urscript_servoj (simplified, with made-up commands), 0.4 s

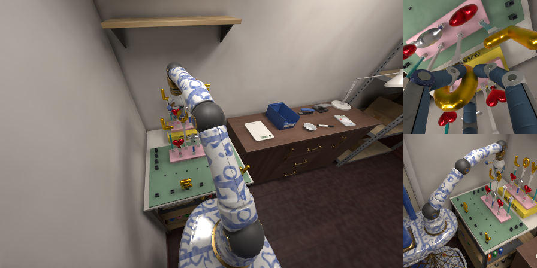R joints -8 43 4 48 0 85 -21, 645 109 343, 4 6 -100, 85 51 7, 13, tips 0 -14 145, 12 7 146, -14 8 145. Torso joints 586. Base. Head -14 45. Camera 18 131 813, 69 -17 -71, -24 -97 0
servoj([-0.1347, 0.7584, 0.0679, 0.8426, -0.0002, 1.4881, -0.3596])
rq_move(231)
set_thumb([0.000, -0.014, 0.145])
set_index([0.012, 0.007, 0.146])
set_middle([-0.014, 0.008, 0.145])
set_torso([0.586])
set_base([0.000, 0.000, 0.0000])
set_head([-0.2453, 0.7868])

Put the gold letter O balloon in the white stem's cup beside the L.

servoj([-0.1622, 0.7829, 0.0571, 0.7915, -0.0234, 1.5257, -0.3410])
rq_move(254)
set_thumb([0.000, 0.001, 0.137])
set_index([-0.009, -0.005, 0.132])
set_middle([0.005, -0.003, 0.133])
set_base([0.000, 0.000, -0.0001])
